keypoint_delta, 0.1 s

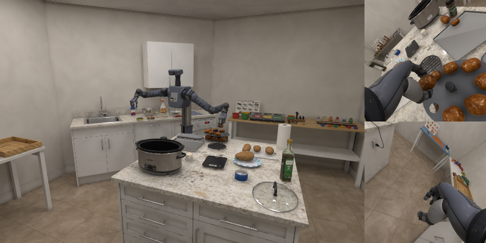R -593 427 2629, 0 100 1, -50 0 -87, 22, tips 15 21 124, 15 73 126, 7 43 74, -10 40 66, -21 39 59. L 400 536 2148, 0 100 -1, 44 1 90, 33, tips 15 -22 124, 24 -70 125, 7 -71 125, -10 -43 56, -22 -42 51. Base. Camera 715, 0 22 97, 100 0 0

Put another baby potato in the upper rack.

R500500500502500504498500496t500500500i500500500m500500500r500500500l500500499 L544512513495500487507501514t502483496i499509499m500508498r500500500l501501501 B500500500
